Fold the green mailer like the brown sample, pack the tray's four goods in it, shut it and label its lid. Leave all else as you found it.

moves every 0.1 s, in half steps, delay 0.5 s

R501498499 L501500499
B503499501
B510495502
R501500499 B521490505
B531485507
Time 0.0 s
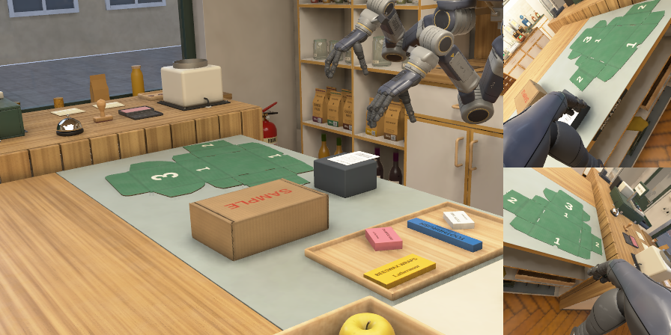C516 R574578772500600500401500486096t515488623i521606624m504606625r487607622l472604602e627567838 L590598681500600500599500515096t515512623i521394624m504394625r487393622l472396602e659597718

B540481510
B547477511
B552475512
B555474513
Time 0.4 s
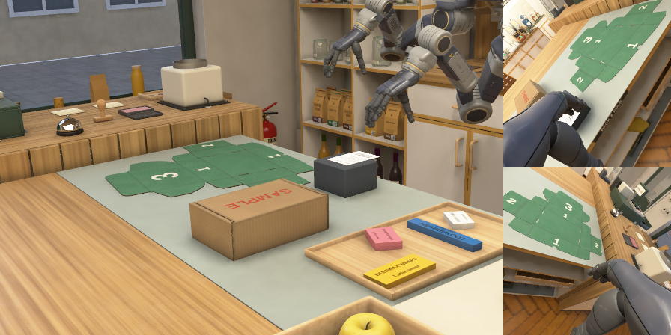C516 R572578772500600500401500485096t515488623i521606624m504606625r487607622l472604602e625567838 L588597681500600500599500515096t515512623i521394624m504394625r487393622l472396602e658597718

B557474514
B557473514
B554474513
L504498498 B550476512
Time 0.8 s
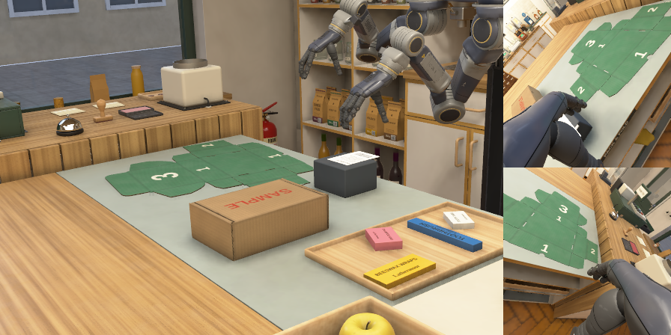C516 R550578775500600500402500482096t515488623i521606624m504606625r487607622l472604602e605567842 L569598684500600500598500518096t515512623i521394624m504394625r487393622l472396602e640597723

B544480510
B536483508
B527487507
B518491505
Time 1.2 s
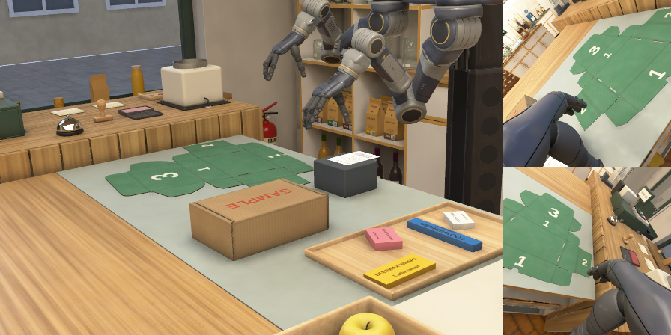C516 R521578777501600500402501478096t515488623i521606624m504606625r487607622l472604602e573567846 L544598687500600500597500522096t515512623i521394624m504394625r487393622l472396602e614597729

hold
hold
L507498498
hold
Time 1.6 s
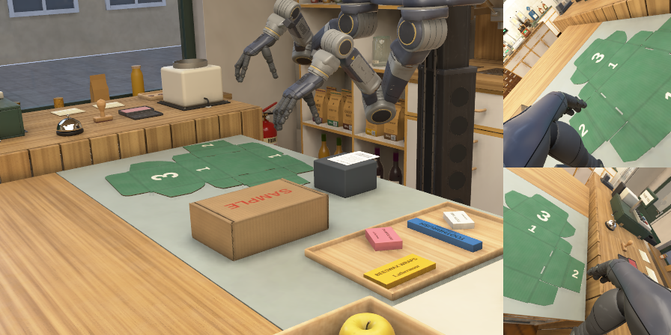C516 R500579778501600500403501475096t515488623i521606624m504606625r487607622l472604602e549566849 L526598688500600500597500525096t515512623i521394624m504394625r487393622l472396602e593597732

hold
hold
hold
hold
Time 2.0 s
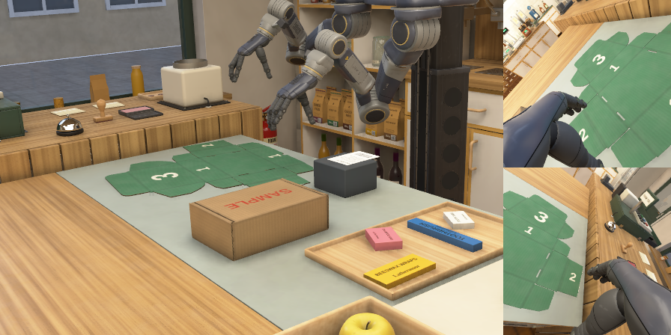C516 R498578778500600500403500475096t515488623i521606624m504606625r487607622l472604602e543566849 L524597689500600500597500526096t515512623i521394624m504394625r487393622l472396602e588597733

hold
hold
hold
L500498500
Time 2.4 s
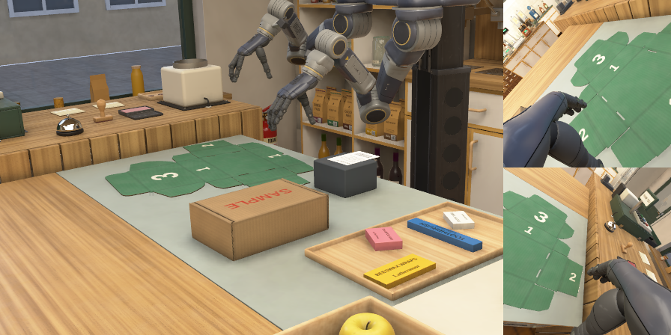C516 R497578778501600500403501475096t515488623i521606624m504606625r487607622l472604602e543567849 L523598689500600500597500526096t515512623i521394624m504394625r487393622l472396602e588597733

L496494502500502503500
L489488503500504506500e491502495
L482482505500506508500e485502489
L476478508503510511500e481502488
L469472512503512514500e478502485
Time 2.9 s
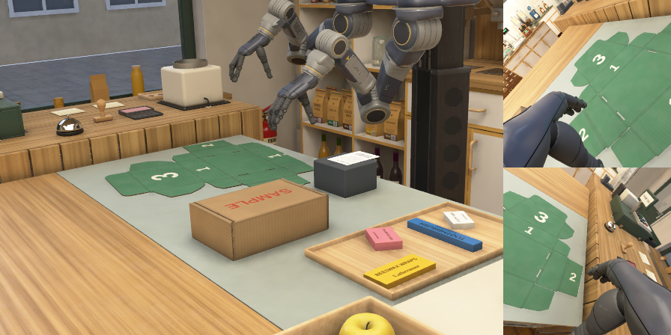C516 R497578778500600500403500475096t515488623i521606624m504606625r487607622l472604602e543567849 L523597689500600500597500526096t515512623i521394624m504394625r487393622l472396602e588597733

L464466515501514517500e475502482
L461460518499516518500e474502478
L460454520499520518500e468502473
L458450521498522520500e465502467
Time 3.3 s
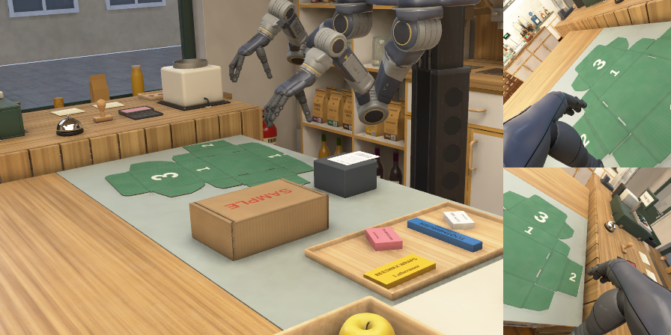C516 R497578778500600500403500475096t515488623i521606624m504606625r487607622l472604602e543567849 L520595690497600500597503523096t515512623i521394624m504394625r487393622l472396602e586597732

L460448523498524520500e465504464
L464450527496526521500e465504459
L467450529495528520500e466506454
L470454532492530517500e467504447
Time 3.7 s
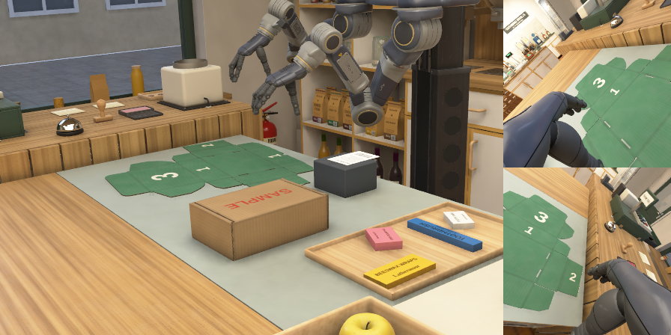C516 R497578778500600500403500475096t515488623i521606624m504606625r487607622l472604602e543567849 L512588693485599502598515512096t515512623i521394624m504394625r487393622l472396602e581598729

L474460533491532516500e468502443
L480470533488534513500e472504439
L486480533488534510500e477504434
L494492533487534505500e479504431
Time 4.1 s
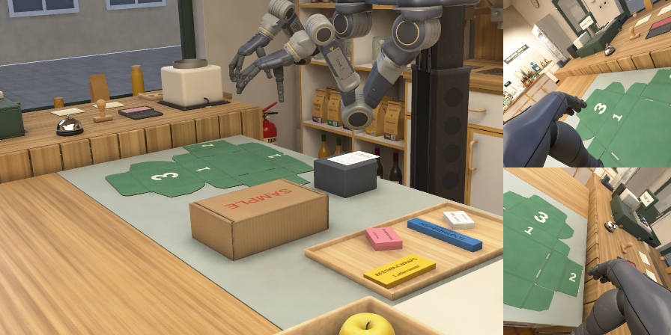C516 R497578778500600500403500475096t515488623i521606624m504606625r487607622l472604602e543567849 L502576699471596503595529494096t515512623i521394624m504394625r487393622l472396602e573598721

L500506530486536500500e485502428
L502516527486536498500e489500427
L499520521487532496500e490496425
L489518512490528496500e489490421
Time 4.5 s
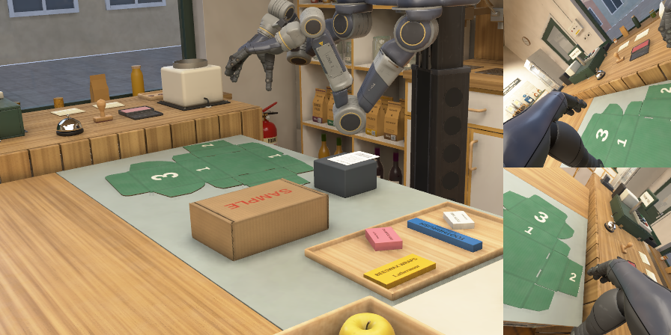C516 R497578778500600500403500475096t515488623i521606624m504606625r487607622l472604602e543567849 L495568706462592504587538469096t515512623i521394624m504394625r487393622l472396602e566599708

L476510502493524499500e486480416
L466508490496518502500e489474413
L462512479497514500500e494472412
L463522466497510497500e501468411
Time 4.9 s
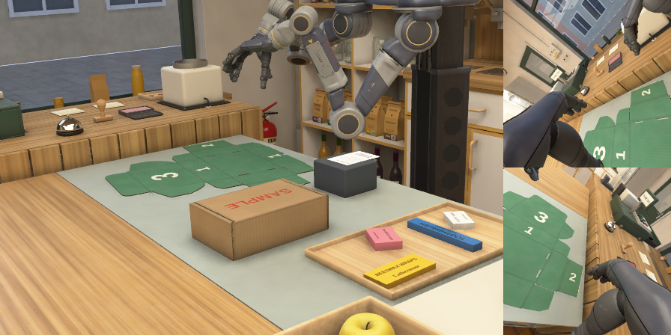C516 R497578778500600500403500475096t515488623i521606624m504606625r487607622l472604602e543567849 L494569713462592503575533442096t515512623i521394624m504394625r487393622l472396602e562599693

L467532456500504494500e511468412
L473540444501498490500e520468414
L478546433502496489500e526468420
L483550424502492489500e531470425
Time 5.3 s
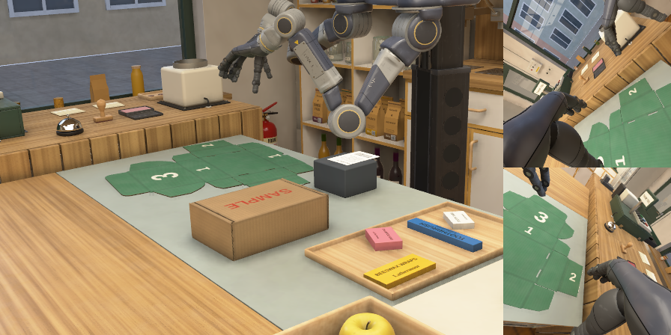C516 R497578778500600500403500475096t515488623i521606624m504606625r487607622l472604602e543567849 L489572714464593504564527428096t515512623i521394624m504394625r487393622l472396602e559595675

L489552418502488486500e536470432
L494552415505486486500e538470439
L500550412504484487500e538472445
L504548414504482487500e538474453
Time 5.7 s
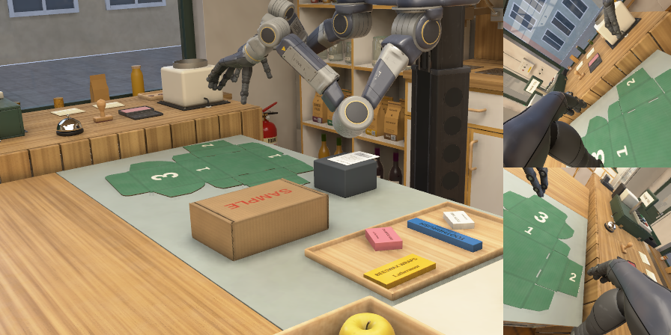C516 R497578778500600500403500475096t515488623i521606624m504606625r487607622l472604602e543567850 L481579705469595503562523425096t515512623i521394624m504394625r487393622l472396602e561588655

L507544419504482490500e537476461
L510538425503484491500e534478466
L513532433503486491500e527482474
L511526444504486493500e522484479
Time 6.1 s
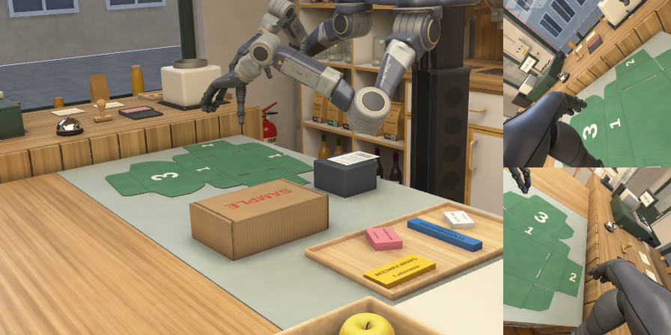C516 R497578778500600500403500475096t515488623i521606624m504606625r487607622l472604602e543567849 L478591687479598504570518431096t515512623i521394624m504394625r487393622l472396602e569581640

L510520457503488494500e518488484
L509514470500492497500e512492490
L507506484e505494494
hold
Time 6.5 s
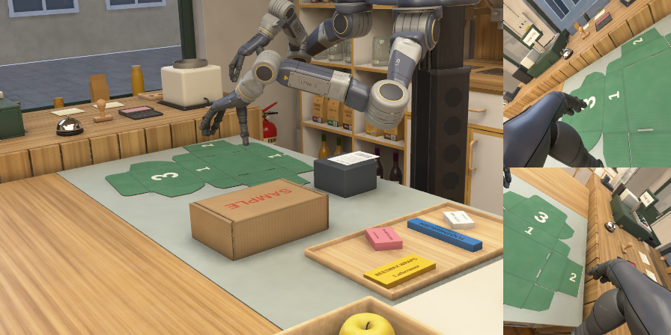C516 R497578778500600500403500475096t515488623i521606624m504606625r487607622l472604602e543567849 L480601669487599504580513441096t515512623i521394624m504394625r487393622l472396602e578576631

L503500500
hold
hold
hold
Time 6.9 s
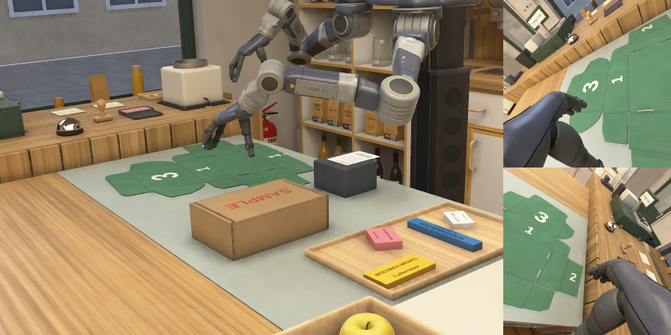C516 R497578778501600500403500475096t515488623i521606624m504606625r487607622l472604602e543567849 L482606659491599505585511449096t515512623i521394624m504394625r487393622l472396602e582573627

hold
L503498503
L504498501
L504498501
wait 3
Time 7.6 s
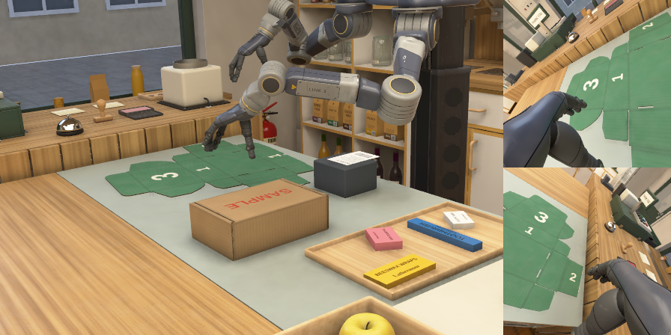C516 R497578778500600500403500475096t515488623i521606624m504606625r487607622l472604602e543567849 L482607658491599505585511449096t515512623i521394624m504394625r487393622l472396602e583573627

Lm500501500
Li498500500m500515500r500508501l500501501
Li496500500m500547485r500538496l502520507
Li495500500m501556465r502563471l505552499
Li496500500m502544453r502555450l507563472
Lm502519463r502529450l505543453
Lr501507474l502516460
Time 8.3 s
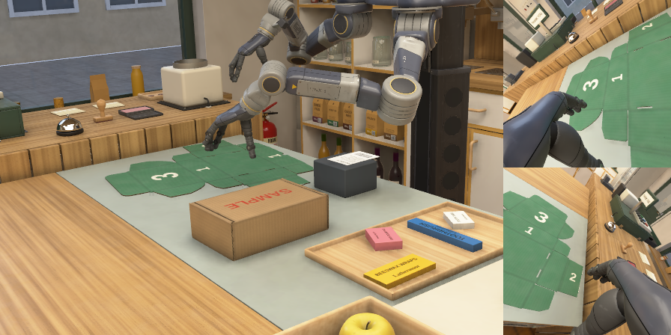C516 R497578778500600500403500475096t515488623i521606624m504606625r487607622l472604602e543567849 L483607658491599505585511449096t515512623i521394624m504394625r487393622l472396602e583573627

Lm501501493r501501494l500501483
Lr501500498l501500497
Rm500499500 Lr500499496l501499496
Ri498500500m500485500r500492501l500499501
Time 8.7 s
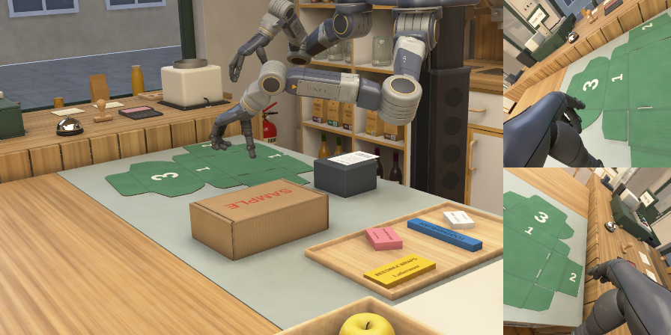C516 R497578778500600500403500475096t515488623i521606624m504606625r487607622l472604602e543567849 L483607658491599505585511449074t515512623i516395624m505451594r489454596l476446602e583573627

Ri496500500m500453485r500462496l502480507 Ll500500498
Ri495500500m501444465r502437471l505448499 Ll500500499
Ri496500500m502456453r502445450l507437472
Rm502481463r502471450l505456452
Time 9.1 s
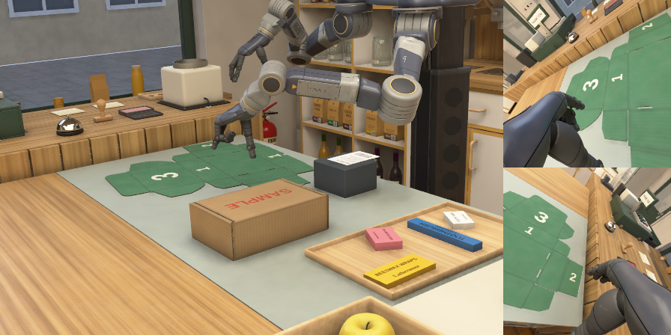C516 R497578778500600500403500475096t515488623i521606624m504606625r487607622l472604602e543567849 L483606658491599505585511449072t515512623i515395624m506456574r490461570l478462563e583573627

Rr501494474l502485459
Rm501499493l500500480
Rr501500498
R476502488499490501500t500508501i500490501r500500496l501500498 L519498509500498500500t500492502i500510502
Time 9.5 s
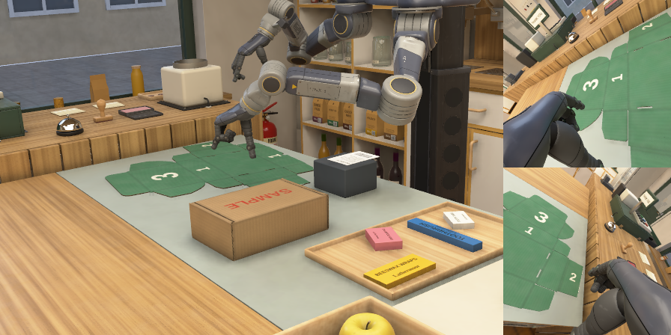C516 R497578778500600500403500475081t515488623i518606624m504563612r487569617l473583609e543567849 L483607658491599505585511449072t515512623i515395624m507456574r490460566l479461560e583573627

R427508467496472504500t500512501 L549498524501494501500t500488502
R397514455495460506500t500508501i500491501e465508470 L568498533503490503500i500509501
R394516453495458506500t500506500i500496500e461506466 L571498536503490503500t500496500i500504500
R399518455495458509500t500504501i500494501e461504463 L566500535501490501500t500498500
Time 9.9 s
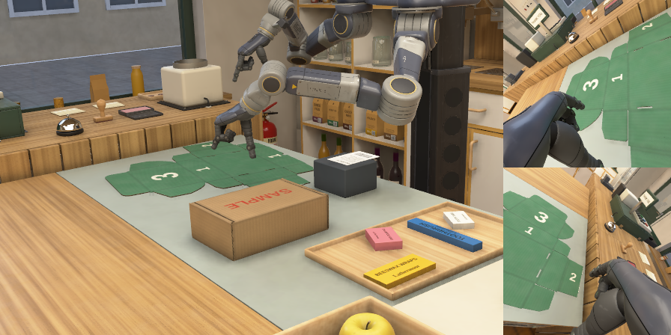C516 R497578778500600500403500475072t515488623i515605624m506544575r490540570l478539562e543567849 L483607658491599505585511449072t515512623i515395624m507456574r490460566l479461559e583573627

R408520458495460509500t500502500i500499500e462504462 L562502533501492501500i500503500
R415522462493464507500e462502459 L559502531501492501500t500491501i500510501m500500498r500500498l500500499
R422524463495466506500 L555502529501492501500t500499500i500503500m499500500r500500499l501500500
R428526466495468506500 L550504528500494503500t500493500i500508500m500500499r500500498l500500499
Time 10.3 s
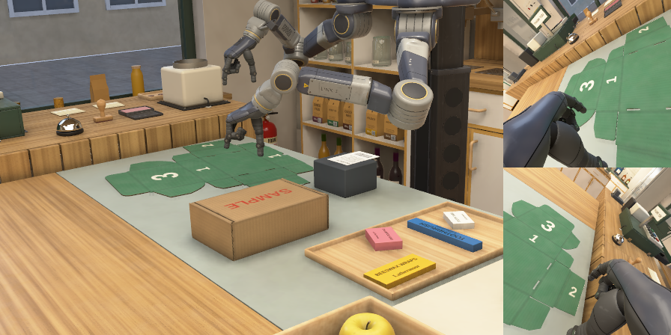C516 R484580772499600497409498458057t515498624i516595625m506544574r490540566l479539560e538568846 L491606663489599506587512453057t515502625i515404626m507456574r490460566l479461559e591577626

R435526467495470506500 L545504525500494503500t500504499i500494499m500500501r500500501l500500501
R442528471495472506500 L540504524501494501500e530514512
R448530473496474507500 L538506524500494500500
R454532476497476506500 L533506520500496500500
